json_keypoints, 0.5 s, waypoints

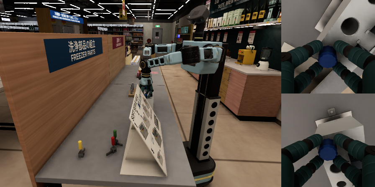R 439 -72 980, 0 0 -100, -84 54 0, 14, tips 18 -15 131, 19 15 131, -19 15 131, -19 -15 131. L 498 114 978, 0 0 -100, -96 -29 0, 14, tips 19 15 131, 19 -15 131, -19 -15 131, -19 15 131. Base. Camera 807 1121 1375, -25 -91 -34, -97 26 2
{"right": {"points": [438.9, -72.4, 1099.6, 453.6, -81.6, 979.6, 425.0, -63.2, 979.5], "thumb": [18.2, -15.0, 131.1], "index": [18.6, 15.3, 131.1], "middle": [-18.6, 14.9, 131.3], "ring": [-18.6, -14.5, 131.3]}, "left": {"points": [498.3, 113.7, 1097.7, 481.7, 108.8, 977.7, 514.4, 118.6, 977.6], "thumb": [18.6, 15.1, 131.0], "index": [18.6, -15.3, 131.1], "middle": [-18.6, -15.2, 131.2], "ring": [-18.6, 14.9, 131.3]}, "base": [0.0, 0.0, 0.000]}

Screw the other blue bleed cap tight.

{"right": {"points": [439.5, -72.6, 1099.6, 453.4, -61.7, 979.6, 426.0, -82.5, 979.5], "thumb": [18.2, -15.2, 131.2], "index": [18.6, 15.5, 131.4], "middle": [-18.6, 14.7, 131.0], "ring": [-18.6, -15.1, 131.6]}, "left": {"points": [498.1, 114.2, 1097.5, 498.2, 96.5, 977.6, 498.5, 131.5, 977.5], "thumb": [18.6, 14.9, 131.2], "index": [18.6, -16.0, 131.7], "middle": [-18.6, -14.9, 131.5], "ring": [-18.6, 14.9, 131.2]}, "base": [-0.1, 0.1, 0.000]}
